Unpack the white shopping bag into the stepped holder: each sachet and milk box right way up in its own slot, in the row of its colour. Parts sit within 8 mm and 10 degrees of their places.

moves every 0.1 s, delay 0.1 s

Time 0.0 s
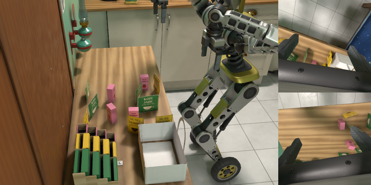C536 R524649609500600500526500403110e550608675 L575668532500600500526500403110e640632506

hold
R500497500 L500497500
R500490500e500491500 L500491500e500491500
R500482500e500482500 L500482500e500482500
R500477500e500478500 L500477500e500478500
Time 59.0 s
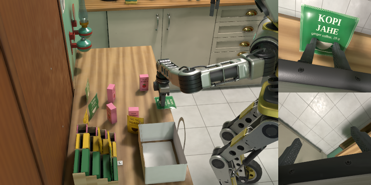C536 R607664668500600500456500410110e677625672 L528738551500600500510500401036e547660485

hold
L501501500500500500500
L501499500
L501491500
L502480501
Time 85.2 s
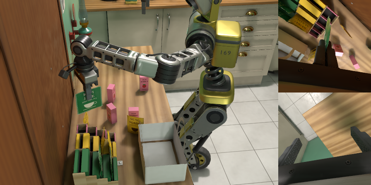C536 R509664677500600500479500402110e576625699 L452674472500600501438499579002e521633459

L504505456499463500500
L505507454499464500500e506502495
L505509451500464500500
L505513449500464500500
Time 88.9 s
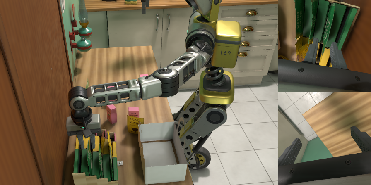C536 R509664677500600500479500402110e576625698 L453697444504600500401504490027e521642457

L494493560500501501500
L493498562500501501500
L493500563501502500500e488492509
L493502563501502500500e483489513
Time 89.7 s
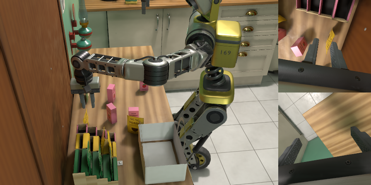C536 R509664677500600500479500402110e576624699 L446697499502600499400502495027e509637467

L488509561501502501500
L487510560
L487511560500501501500e474498540
L488512560500502501500e475500544
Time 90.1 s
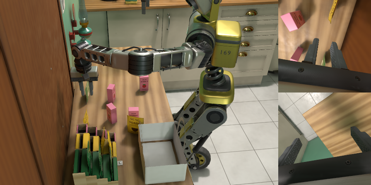C536 R509664677500600500479500402110e576625699 L440702526501600500400501497027e497636484

L488511559e477503547
L487510558501501501500
L488510555
L491509544
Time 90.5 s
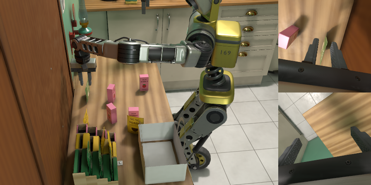C536 R509664677500600500479500402110e576625699 L435707552500600500400500499027e488639505

L494506531
L497503515
L499501504500501500500
hold
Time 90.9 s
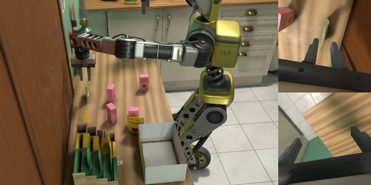C536 R509664677500600500479500402110e576625699 L433709560500600500400500500027e486641514

hold
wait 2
L499499499
hold
hold
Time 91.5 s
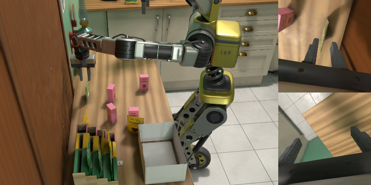C536 R509664677500600500479500402110e576625699 L433708560500600500400500500027e486641513

hold
L501507501500500500497
L501516503
L501525504500499501497
L500529504
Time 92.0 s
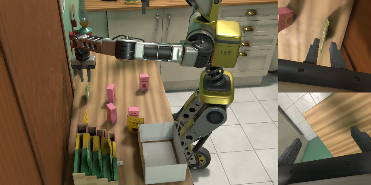C536 R509664677500600500479500402110e576625699 L433713561500600500400500500021e486644514

L500526504500500500497
L500519503
L500510501501500500497
L500503500
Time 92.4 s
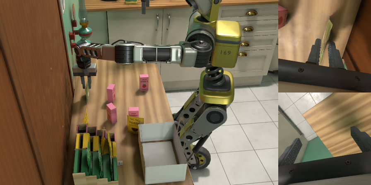C536 R509664677500600500479500402110e576625699 L433723562500600500400500499015e485649516

L500500500500500500497
hold
L500499500500500500497
hold
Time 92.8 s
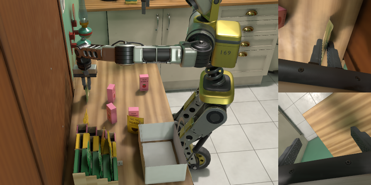C536 R509664677500600500479500402110e576625699 L433724562500600500400500499008e485649516

L500500500500500500497
hold
hold
hold
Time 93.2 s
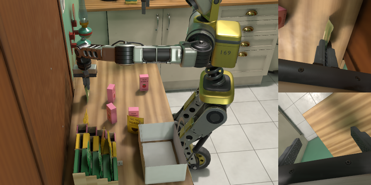C536 R509664677500600500479500402110e576625699 L433723562500600500400500499002e485649516

hold
hold
hold
L500500501
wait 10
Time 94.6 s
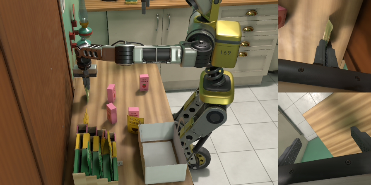C536 R509664677500600500479500402110e576625699 L433723562500600500400500499002e485649516

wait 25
L500498500
L500486500
L500470500500501500500
L500452500500505500500
L500440499500511500500
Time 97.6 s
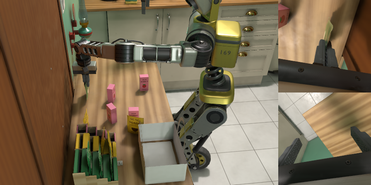C536 R509664677500600500479500402110e576625699 L433714563500600500400500501002e486642515

L503435496500518500500
L507435491500524500500
L513440479500528500500
L520449468500531500500
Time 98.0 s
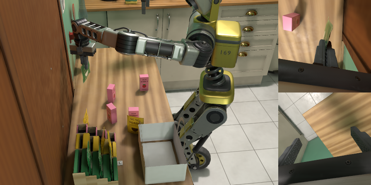C536 R509664678500600500479500402110e576625699 L435686559499600501405499531002e490629508

L528463457499534499500
L533477449499536499500e524490445
L534490444500538499500
L534498443500539499500
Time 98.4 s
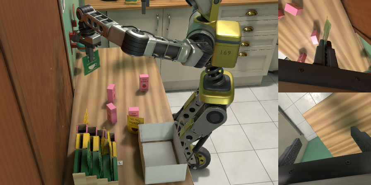C536 R509664677500600500479500402110e576625699 L448671540499600500434499575002e500625484

L529501442500539500500
L523501441500539500500
L515501439499539499500
L507502438499539499500
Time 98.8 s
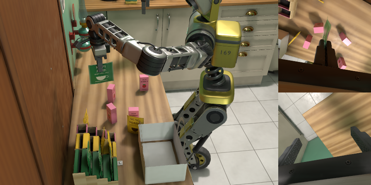C536 R509664677500600500479500402110e576625699 L460671514499600501488499599002e514633464

L498502438499539500500
L492501437499539500500
L488500436499540499500e513506491
L485500435500540500500e506501496
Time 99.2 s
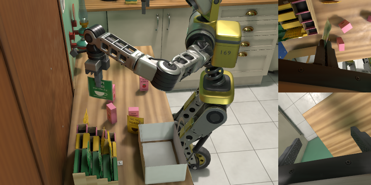C536 R509664677500600500479500402110e576625699 L459671486500600500546500589002e522638457

L483500434500538500500e501500500
L483501435499535500500e493497505
L485504440499531500500
L486506445499527501500
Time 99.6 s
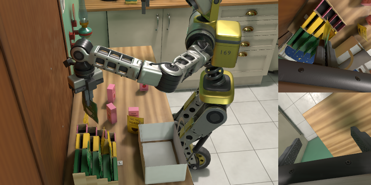C536 R509664677500600500479500402110e576625699 L452671457501600501586499551002e520637459

L487511453499522501500
L489519463499518501500
L491525470498515501500
L492528475499513500500
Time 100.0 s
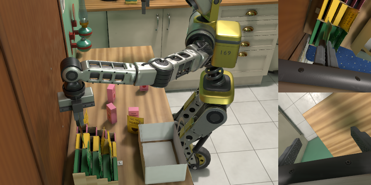C536 R509664677500600500479500402110e576625699 L448678438500600501598500522002e512638465

L494530484499509500500
L497527493499505501500
L499514497
hold
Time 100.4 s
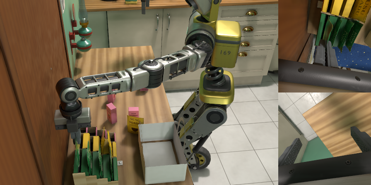C536 R509664677500600500479500402110e576625699 L446690432500600500599500510002e509642467

L499500501
hold
hold
hold
